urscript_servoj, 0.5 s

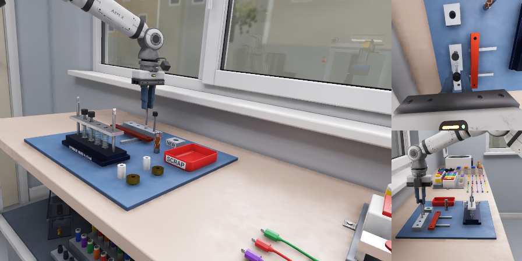R joints 15 42 71 0 67 -104, 690 -172 118, 1 0 -100, -100 2 -1, 17. Torso joints 429. Base. Camera 68 -847 284, 78 57 -26, 61 -79 10
servoj([0.2674, 0.7317, 1.2409, 0.0005, 1.1608, -1.8211])
rq_move(216)
set_torso([0.429])
set_base([0.000, 0.000, 0.0000])

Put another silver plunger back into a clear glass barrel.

servoj([0.3665, 0.4760, 1.5453, 0.0016, 1.1132, -1.9206])
rq_move(230)
set_base([0.000, 0.000, 0.0001])
